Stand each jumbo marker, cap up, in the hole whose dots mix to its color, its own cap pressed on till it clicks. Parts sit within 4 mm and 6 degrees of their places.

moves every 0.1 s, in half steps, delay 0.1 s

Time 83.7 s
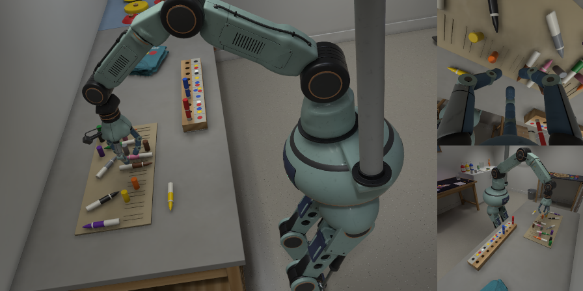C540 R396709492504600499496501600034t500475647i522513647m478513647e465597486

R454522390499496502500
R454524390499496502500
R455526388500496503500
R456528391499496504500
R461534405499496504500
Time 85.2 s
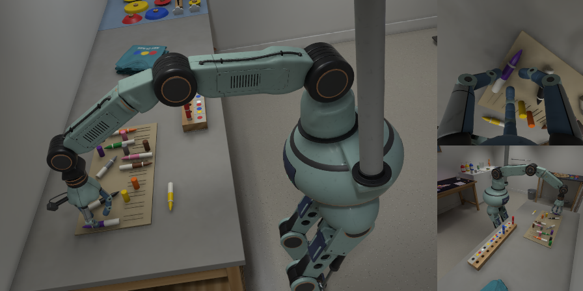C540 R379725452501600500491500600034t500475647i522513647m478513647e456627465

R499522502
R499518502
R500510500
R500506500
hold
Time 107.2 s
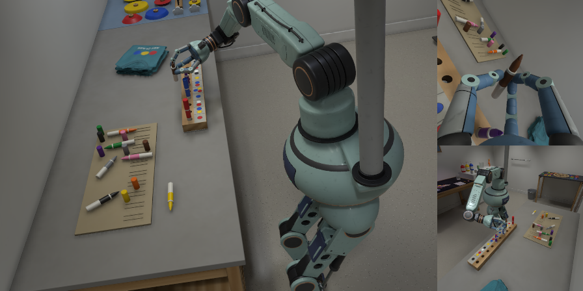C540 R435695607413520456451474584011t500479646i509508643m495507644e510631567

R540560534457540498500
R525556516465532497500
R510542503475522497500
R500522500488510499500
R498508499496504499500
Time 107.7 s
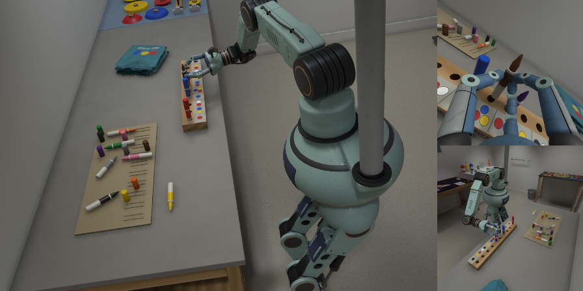C540 R441706612404512474474501596011t500479646i509508643m495507644e514637570

hold
R500500500
hold
R500500500
hold
hold
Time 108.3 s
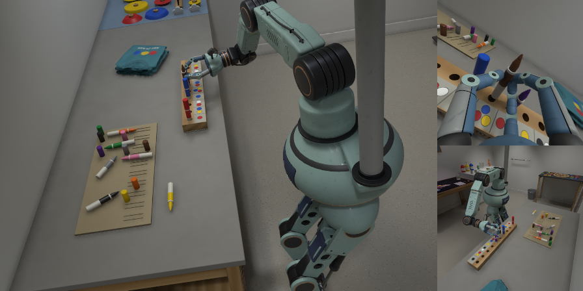C540 R441707612404512474474501597011t500479646i509508643m495507644e514636570

R503502500
R504506498499500502500
R506510499498500503500
R506510499498500503500
R504508501
R500506500
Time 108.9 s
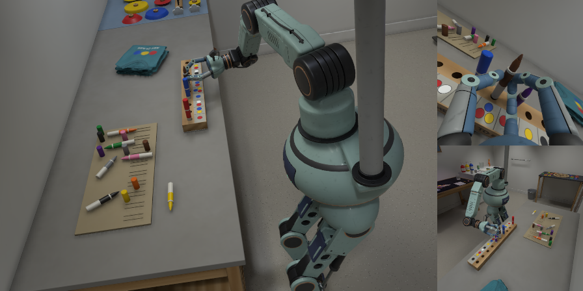C540 R442709612404510474474502597011t500479646i509508643m495507644e515639570

R497506500
R496506499
R497506500
R500506500
R500508500
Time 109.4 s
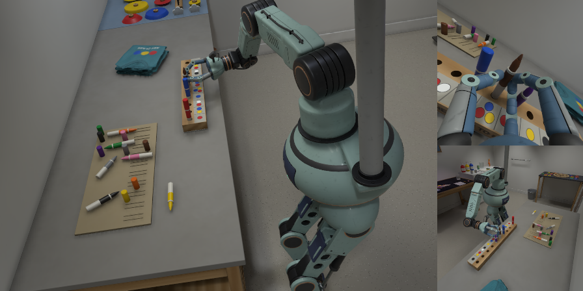C540 R441710612404510474474502597011t500479646i509508643m495507644e515641570

R500510500
R500510500
R500510500
R500512500
R500512500500500493500
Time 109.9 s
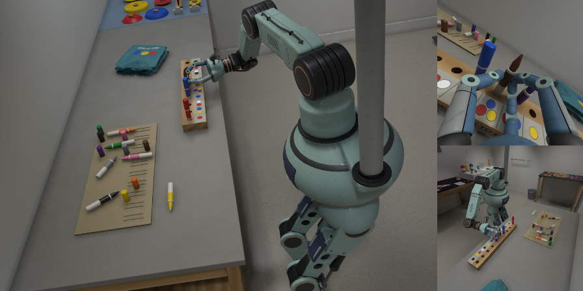C540 R441713612404510474474502597011t500479646i509508643m495507644e515644570

R502510501503500485500
R501508498507500480500
R501510498505500479500
R500510500505500479500
R500506500505500484500
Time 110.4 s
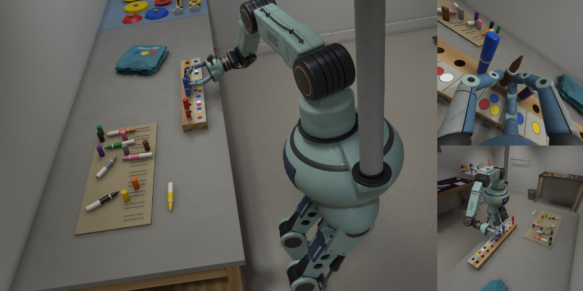C540 R442716612407526475475502597011t500480646i509508643m495507644e514637569

R500502500
hold
hold
R500498500t500505498i499498499m502496498
R500496500t500499500i499500500m500500501
Rt500498500i502501500m498501500
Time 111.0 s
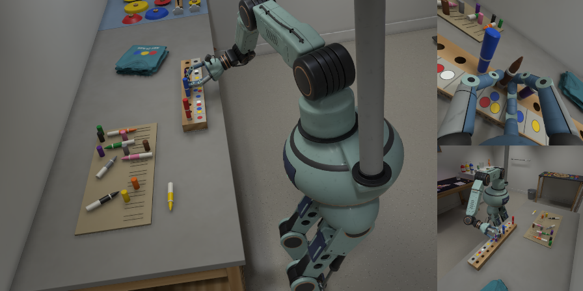C540 R441716612408530475475502597011t500479647i509508644m495508644e513635569

R500498500t500496500i504502500m496502500
R500498500t500494500i508503501m488505501
R500494500i510504502m487505502
R507482500500502497500t500499500i508503502m488503502
R515468503497504490500t500502500i506502502
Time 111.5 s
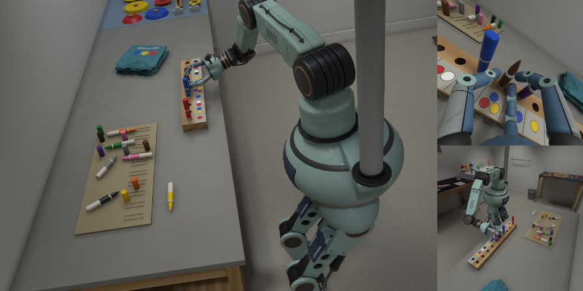C540 R442715612408530475475502597029t500472647i517511645m484512646e513632569

R523442502494508478500m496500501
R528422496489512465500
R520408470486516455500
R500412438484518451500i501500500
R476438411484520451500
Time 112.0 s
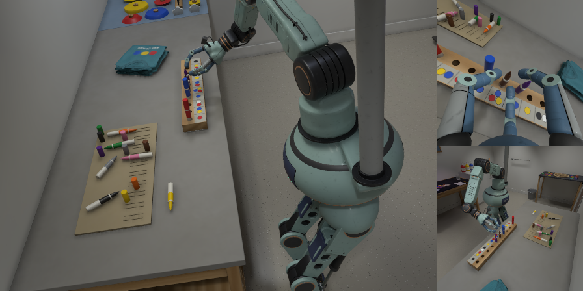C540 R447698608417552481489517598033t500475647i521513646m479512647e513600557

R455470393485520449500
R442494386487520451500
R439506391489520455500
R435514393489520457500
R437520397489522460500
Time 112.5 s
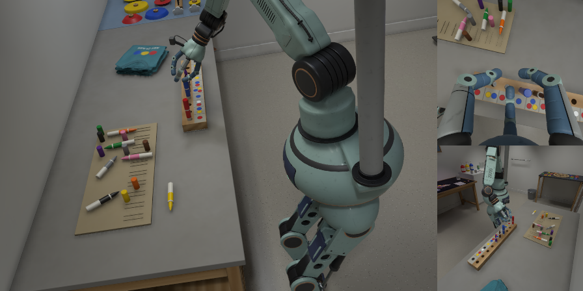C540 R434694580444581486518528594034t500475647i522513646m479512647e499581533

R437524397492524464500
R434528397495524466500
R433532399496524468500
R434534400495524469500
R434538400497526470500
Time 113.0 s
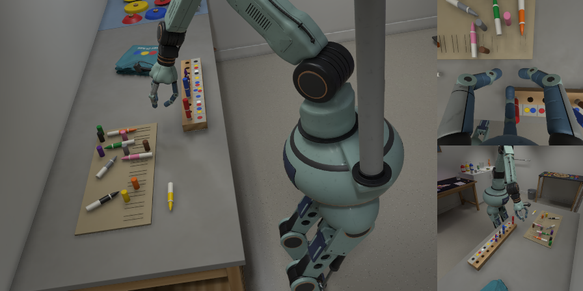C540 R417702552470595490546523586034t500475647i522513646m479512647e484584517

R435540403500528470500
R436544404502528470500
R437548407504528471500
R445552420508530471500
R456554438511530471500
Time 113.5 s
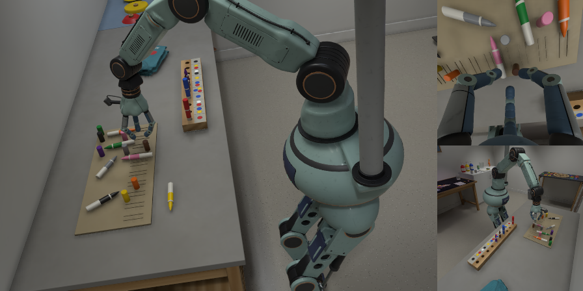C540 R400714527496600496570506571034t500475647i522513646m479512647e466602504

R474548464509526477500
R489538487506518485500
R498520499503510492500
hold
R500500500
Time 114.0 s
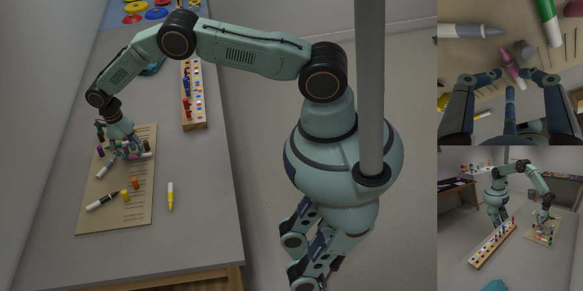C540 R396723520512599501581489558034t500475647i522513646m479512647e459616501

hold
hold
R500512503500506500500
R500522503500510500500
R500524503
R500518500500502500500
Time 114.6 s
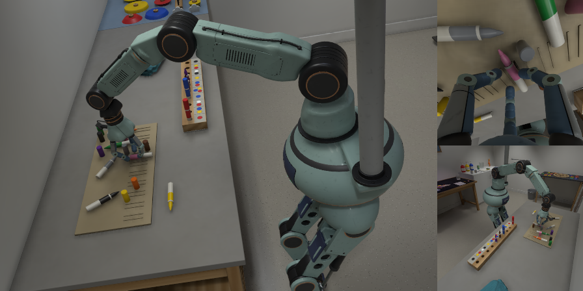C540 R396726521512599501583489554034t500475647i522513646m479512647e459618501

R500512500
Rt500505500i495497500m505497500
R500502500i491495500
R500502500t500505500i496498500
R500504500t500505500i499500500m505497500
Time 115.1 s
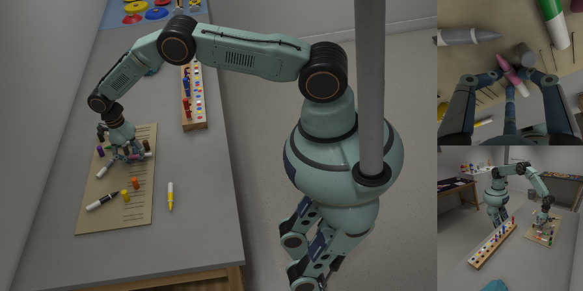C540 R395729521512599501584489554025t500479647i517510647m482510647e459619501

Rt500503499i497498498m504498498
R501506498t500506497i492494496m508496496
Rt500509495i487491493m510495494
Rm509497496
Ri488491494m507499497
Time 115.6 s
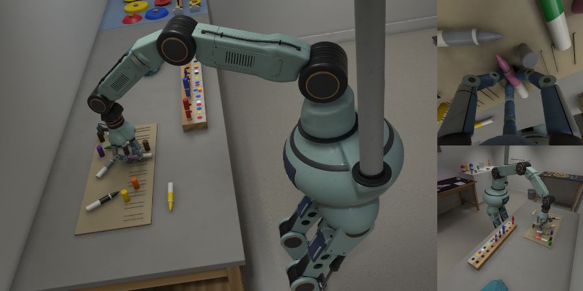C540 R395729520512599501584490554019t500481646i516510646m487505644e458620501

Ri489491495m507501498
R502502501
hold
hold
R502484501i490490494m507503498
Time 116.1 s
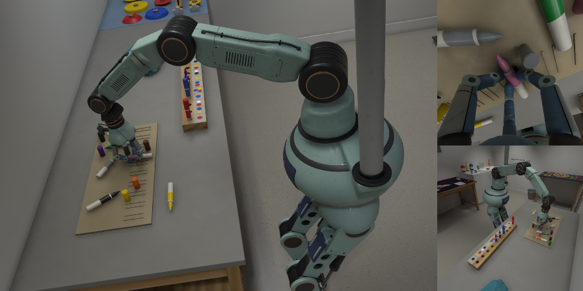C540 R395729520512599501584489554018t500482646i516510646m487505644e458620501

R502462501
R500434500
R500414500t500506498i487493494m507497497
R500394500
R500388500
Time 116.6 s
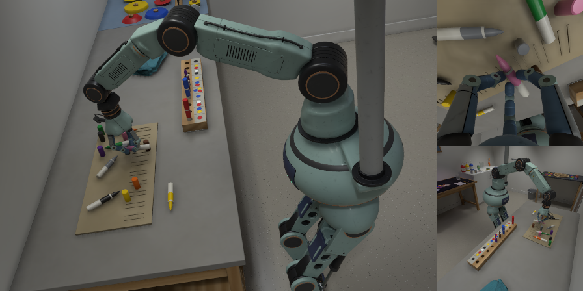C540 R396713521512599501584490554016t500484645i517510647m488504644e462607500

R500398500
R500416500i488490494m507502497
R498438499
R498460499
R500480500
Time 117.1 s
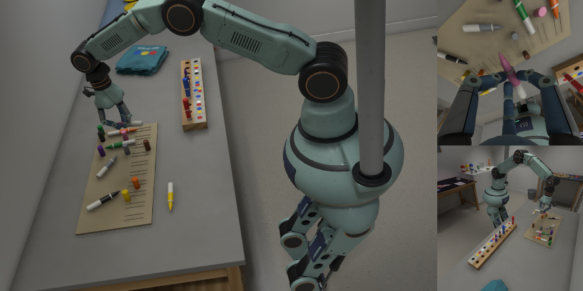C540 R396690520512599501584490554015t500485645i517511647m488503644e467598499

hold
Ri489490493m508503497
hold
hold
B500498500
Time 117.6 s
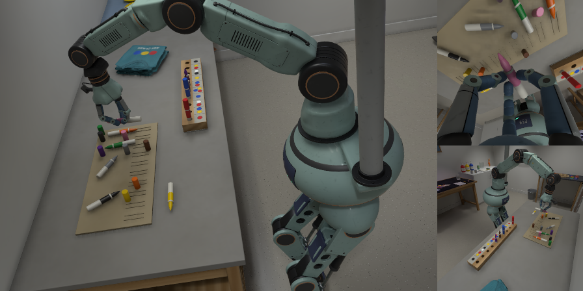C540 R396689521512599501584489554015t500485645i517510647m489503643e467597499

Rm507503498 B500493500
R499500502 B500488500
B500483500
B500479500
Ri487492493m506499497 B500475500
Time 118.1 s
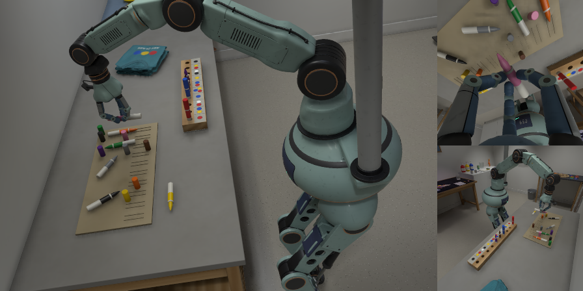C540 R395689526512599501584489554015t500485645i518510647m489504644e467598506

B499472500
B499469500
B500466500
B500464500
Ri489491494m507502498 B500463500
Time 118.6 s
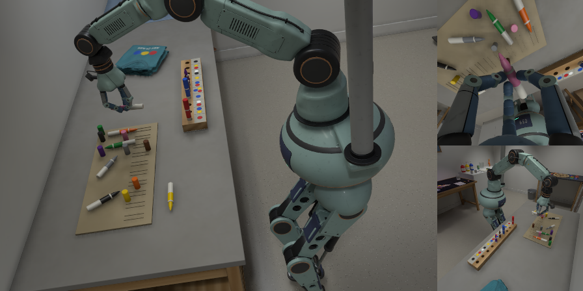C540 R395689543512599501584489554014t500485645i517511646m489502643e466598523

B499463500
B499462500
B500464500
B500464501
B500466501
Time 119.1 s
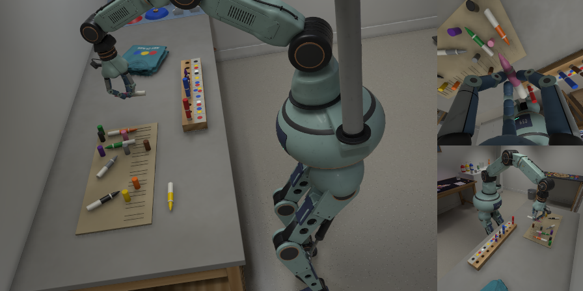C540 R394689563512599501584489554014t500485645i517511646m489502643e465598543

Ri489490494m507503497 B500469500
B500473500
B499476500
B499480500
B500484500
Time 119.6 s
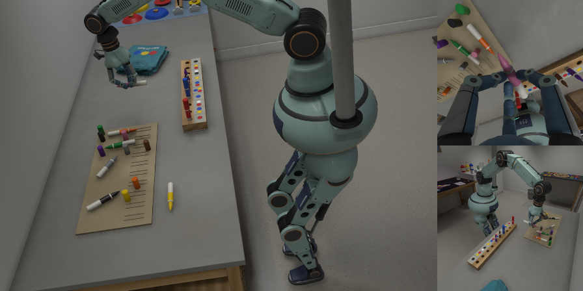C540 R393689578512599501584489554014t500485645i517510647m489503643e465598557

B500488500
B500494500
hold
hold
hold
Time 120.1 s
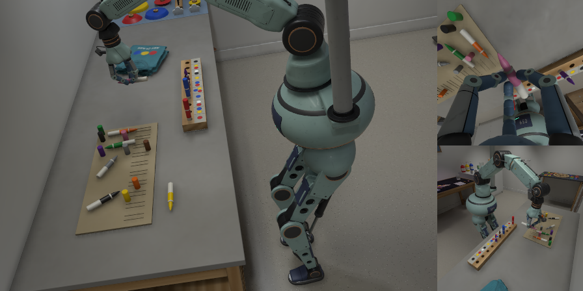C540 R393689582512599501584489554014t500485645i517510647m489503643e464598560

hold
hold
Ri489489494m507503498
hold
hold
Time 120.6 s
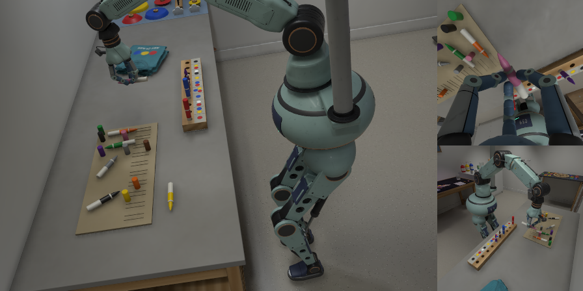C540 R393689582512599501584489554014t500485645i518510647m490503643e464598560

R497482500500500503500i486493493m505500498
R497466500502500507500
R511460498507500520500
R532470496512500534500
R554492497517498545500i489491494m507501497
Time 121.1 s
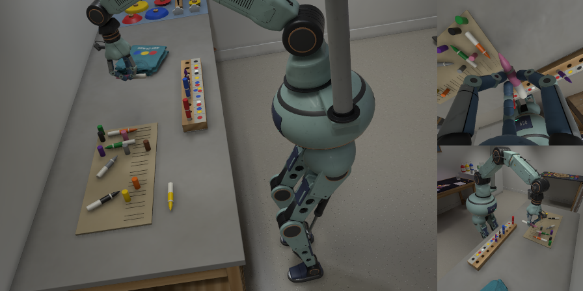C540 R394683582501600505584496554014t500485644i517511647m489502643e473584558

R569516501518498550500
R569526501513496549500
R565528503510496547500
R564530504507494548500
R569536503498488553500
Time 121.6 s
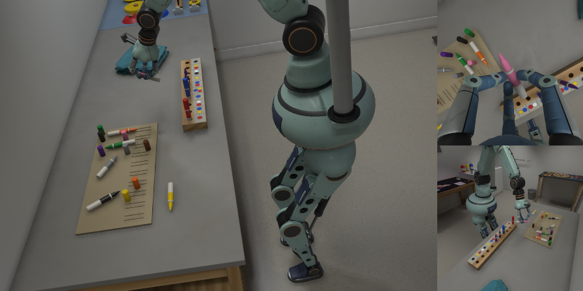C540 R409687582458589517578526557014t500486644i517511647m489502643e493566554

R576538504492484556500
R576538501484480555500
R575538505479480556500
R574540507476478557500
R571538507479482556500i489490494m507502497
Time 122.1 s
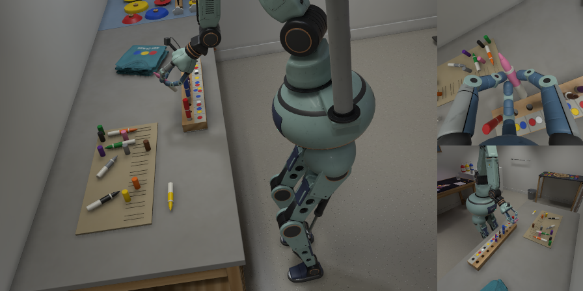C540 R429696583418558499545565562014t500486644i517511647m489502643e487577576

R571540507482494559500
R562542506486502554500
R538542505491504543500
R516536505495504531500
R506524502498502516500
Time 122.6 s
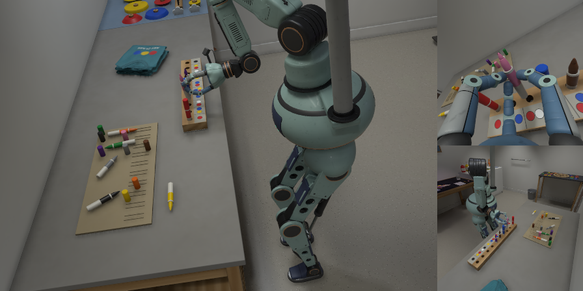C540 R443705584402516491509584554014t500485645i517510647m489502643e479616605

hold
hold
hold
Ri489490494m507503498
hold
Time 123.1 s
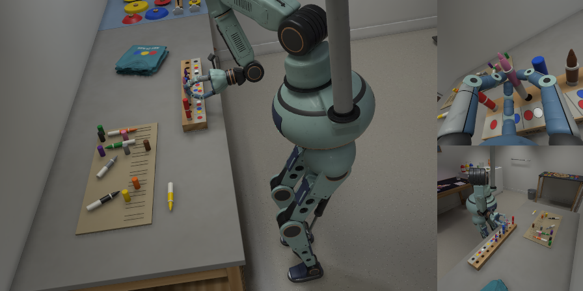C540 R443707584401512491505584553014t500485645i517510647m489502643e479619606

hold
hold
R499506502502500501500
R500510503503500502500
R500512503503500502500
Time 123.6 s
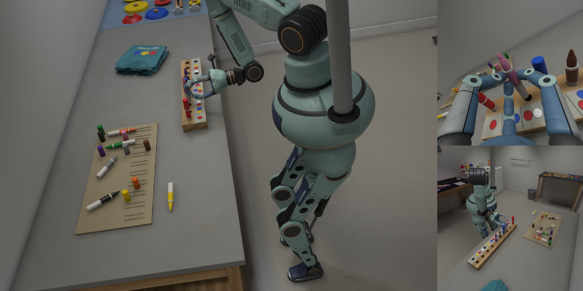C540 R443708584401511491505584554014t500485645i518510647m490503643e479620606

R500512503503500502500
R500510503503500502500
R499508502
R496506499
R496506499
